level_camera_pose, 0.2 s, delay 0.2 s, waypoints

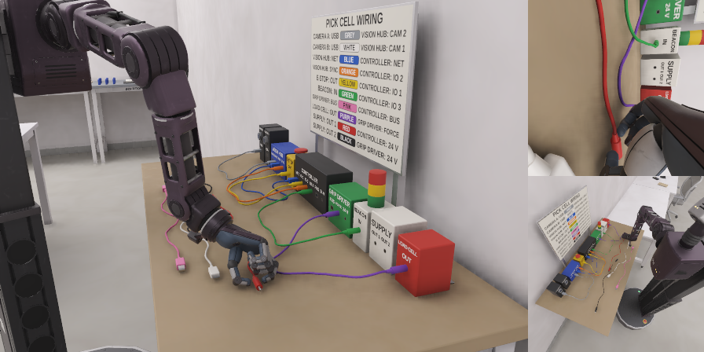R -21 416 674, 20 72 -66, 96 -1 27, 10, tips 13 23 90, 14 56 91, 5 37 62, -8 34 55, -18 33 50. Base. Camera 417, -1 30 95, 100 2 0
R495604419520572434596499527010t500500500i500500500m500500500r500500500l500500500 B500500500

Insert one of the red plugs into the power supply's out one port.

R495605418520572433596500528002t501505500i500494500r500500499l500499501
